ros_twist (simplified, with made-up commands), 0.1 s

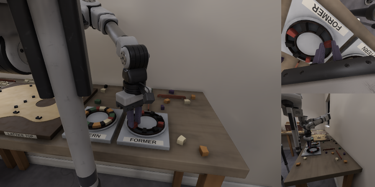R 252 -297 911, 0 0 -100, -56 83 0, 19. Base. Camera -157 -253 1220, 89 -14 -44, -14 -99 2

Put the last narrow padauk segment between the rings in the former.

twist: {linear: {x: 0.001, y: 0.000, z: -0.014}, angular: {x: 0.00, y: 0.00, z: 0.00}}
gripper: {position: 0.001}
cmd_vel: {linear: {x: 0.000, y: 0.000}, angular: {z: 0.00}}
